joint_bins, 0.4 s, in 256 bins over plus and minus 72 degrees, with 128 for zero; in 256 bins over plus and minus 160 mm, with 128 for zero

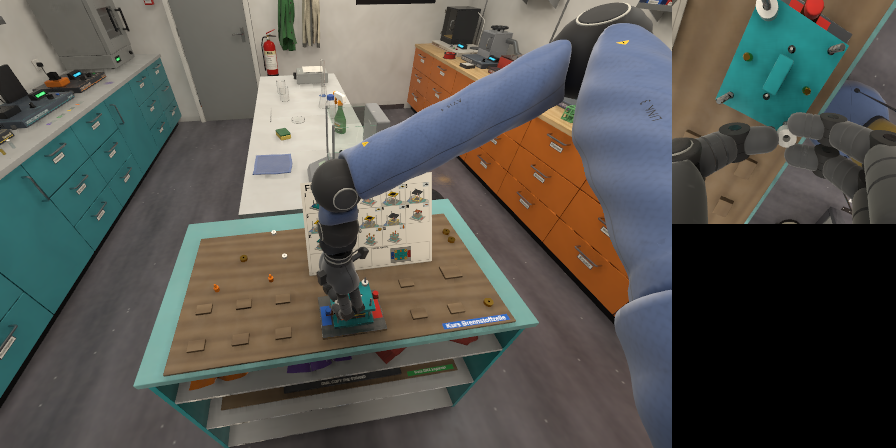R joints 105 22 -116 129 -66 -2 -18, 536 -38 129, 1 0 -100, -86 -51 -1, 6, tips 0 -16 158, 15 12 160, -15 12 160. Torso joints 778. Base. Head -4 42. Camera 141 -10 760, 74 -5 -67, -6 -100 0

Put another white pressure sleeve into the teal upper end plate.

127 128 127 127 128 127 127 5 128 128 128 128 128 128 128 128 128 128 128 128 128 128 128
